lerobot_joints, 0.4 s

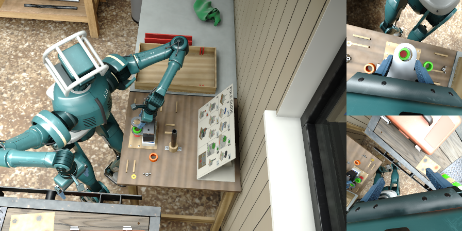R joints -5 127 33 102 -47 103 -150, 342 -338 411, 0 0 -100, 0 -100 0, 110. L joints 114 60 -119 140 -66 69 106, 231 164 144, -31 -22 -93, -58 81 0, 60. Torso joints 390. Base. Camera 980 -611 1871, -31 44 -84, 78 62 4
{"right_j1.pos": -5.3, "right_j2.pos": 126.8, "right_j3.pos": 33.4, "right_j4.pos": 102.2, "right_j5.pos": -47.4, "right_j6.pos": 103.2, "right_j7.pos": -149.7, "right_grip.pos": 100, "left_j1.pos": 114.5, "left_j2.pos": 59.8, "left_j3.pos": -118.6, "left_j4.pos": 140.1, "left_j5.pos": -65.7, "left_j6.pos": 69.1, "left_j7.pos": 105.8, "left_grip.pos": 54, "t1.pos": 390.5, "forward.pos": 0.0, "left.pos": 0.0, "turn_left.pos": 0.0}

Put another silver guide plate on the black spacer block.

{"right_j1.pos": -5.3, "right_j2.pos": 126.8, "right_j3.pos": 33.4, "right_j4.pos": 102.2, "right_j5.pos": -47.4, "right_j6.pos": 103.2, "right_j7.pos": -149.7, "right_grip.pos": 100, "left_j1.pos": 112.9, "left_j2.pos": 59.6, "left_j3.pos": -119.7, "left_j4.pos": 140.3, "left_j5.pos": -68.1, "left_j6.pos": 67.9, "left_j7.pos": 106.1, "left_grip.pos": 43, "t1.pos": 390.5, "forward.pos": -0.2, "left.pos": -0.1, "turn_left.pos": 0.0}
